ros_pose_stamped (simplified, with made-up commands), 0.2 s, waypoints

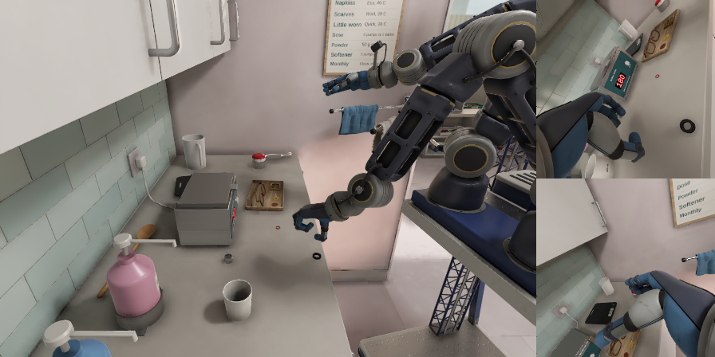R 525 -363 416, 93 -10 -36, -14 -99 -8, 81, tips 13 -10 103, 18 89 104, 3 90 105, -11 90 102. L 679 -86 100, 17 -7 -98, -67 72 -17, 22, tips 14 -15 91, 14 -63 91, 5 -37 62, -8 -34 56. Camera 912 493 562, -20 -88 -44, -98 22 0
right_pose: {position: {x: 0.5251, y: -0.3629, z: 0.4156}, orientation: {x: 0.820, y: -0.083, z: 0.566, w: 0.006}}
right_gripper: {position: 0.0806}
right_thumb: {thumb_x: 0.0125, thumb_y: -0.0103, thumb_z: 0.1033}
right_index: {index_x: 0.0178, index_y: 0.0890, index_z: 0.1043}
right_middle: {middle_x: 0.0033, middle_y: 0.0896, middle_z: 0.1053}
right_ring: {ring_x: -0.0106, ring_y: 0.0899, ring_z: 0.1022}
left_pose: {position: {x: 0.6785, y: -0.0861, z: 0.0999}, orientation: {x: -0.366, y: 0.926, z: -0.063, w: 0.065}}
left_gripper: {position: 0.0223}
left_thumb: {thumb_x: 0.0136, thumb_y: -0.0152, thumb_z: 0.0909}
left_index: {index_x: 0.0138, index_y: -0.0634, index_z: 0.0912}
left_middle: {middle_x: 0.0052, middle_y: -0.0367, middle_z: 0.0622}
left_ring: {ring_x: -0.0084, ring_y: -0.0339, ring_z: 0.0555}

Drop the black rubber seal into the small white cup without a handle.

right_pose: {position: {x: 0.5248, y: -0.3627, z: 0.4153}, orientation: {x: 0.820, y: -0.083, z: 0.567, w: 0.006}}
left_pose: {position: {x: 0.6378, y: -0.1091, z: 0.0389}, orientation: {x: -0.303, y: 0.953, z: -0.003, w: 0.001}}
left_gripper: {position: 0.0221}
left_thumb: {thumb_x: 0.0137, thumb_y: -0.0150, thumb_z: 0.0909}
left_index: {index_x: 0.0133, index_y: -0.0626, index_z: 0.0920}
left_middle: {middle_x: 0.0053, middle_y: -0.0367, middle_z: 0.0629}
left_ring: {ring_x: -0.0084, ring_y: -0.0339, ring_z: 0.0556}
